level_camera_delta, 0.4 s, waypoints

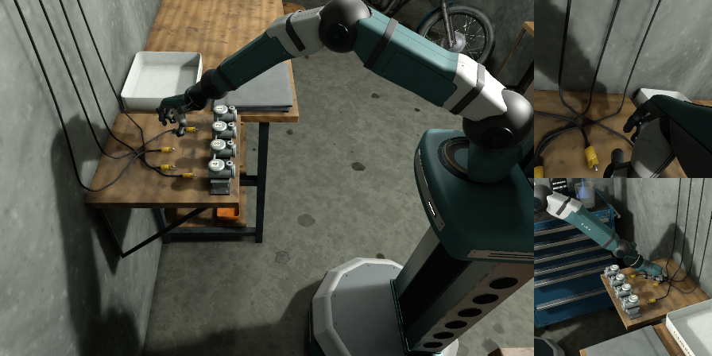R -253 712 813, -26 95 -18, -72 -8 69, 18, tips 17 24 106, 17 70 107, 6 43 75. Base. Camera 771, 3 74 67, 100 -4 0

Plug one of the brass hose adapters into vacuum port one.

R488545473500495500501t500499499i500499500m500500500 B500500500
